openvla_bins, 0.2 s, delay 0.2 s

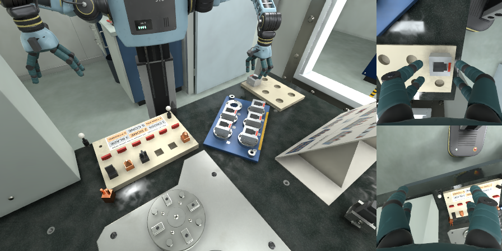R -418 -169 594, 2 70 71, 96 -22 19, 112, tips 19 -66 131, 19 66 131, -19 66 131, -19 -66 131. L 332 -260 894, 2 71 71, -53 -59 61, 60, tips 19 38 131, 19 -38 131, -19 -38 131, -19 38 131. Base. Camera 548, -2 -70 -71

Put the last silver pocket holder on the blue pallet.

128 128 128 128 128 128 255 128 128 128 128 128 128 128 128 128 128 128 128 128 128 128 128 128 128 136 128 128 128 128 128 128 128 128 128 128 128 128 128 128 128
